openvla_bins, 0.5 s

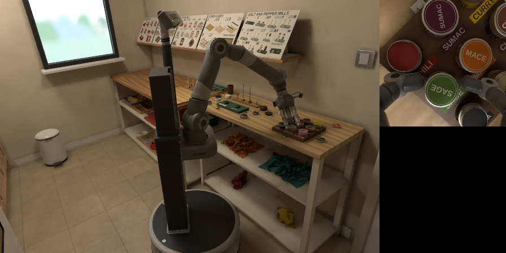R 599 -26 1477, 38 90 22, -25 33 -91, 50, tips 0 -38 159, 30 126 156, 0 36 163, -30 125 155. Base. Camera 675, -8 -90 -42

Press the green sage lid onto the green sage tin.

128 127 128 128 128 128 93 128 129 126 128 128 128 128 128 128 128 128 129 128 128 128
